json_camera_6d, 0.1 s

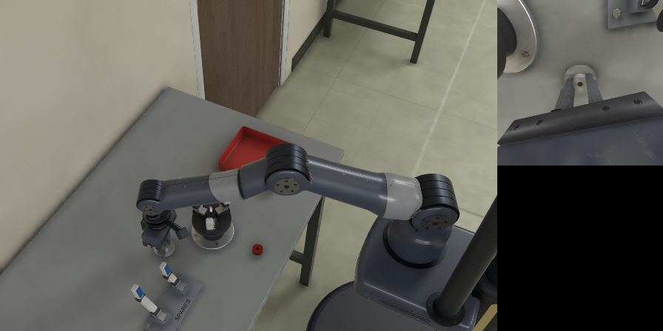R -231 218 1506, 0 64 77, -32 73 -60, 23. Camera 1315, 0 -64 -77
{"arm": {"position": [-0.231, 0.218, 1.506], "rotation": [0.948, 0.243, -0.205, -0.318, 0.733, -0.602], "gripper": 0.023}}

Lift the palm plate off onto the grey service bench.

{"arm": {"position": [-0.230, 0.217, 1.505], "rotation": [0.948, 0.242, -0.204, -0.317, 0.733, -0.602], "gripper": 0.045}}
